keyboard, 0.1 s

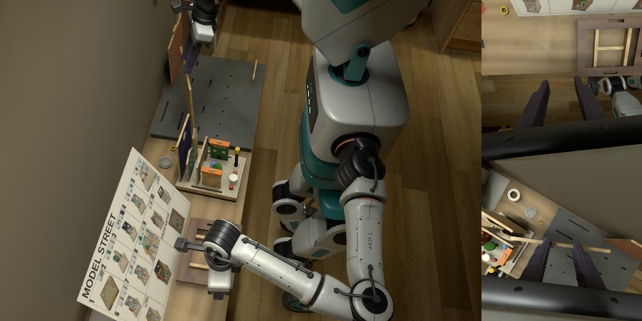R -109 919 993, -30 95 -6, -22 -1 97, 39. L 10 1049 365, 0 100 0, 3 0 100, 45. Base. Camera 1207, 5 82 57, 100 -6 0

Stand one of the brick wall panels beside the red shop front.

R> d16 r6 s10 q4 x10
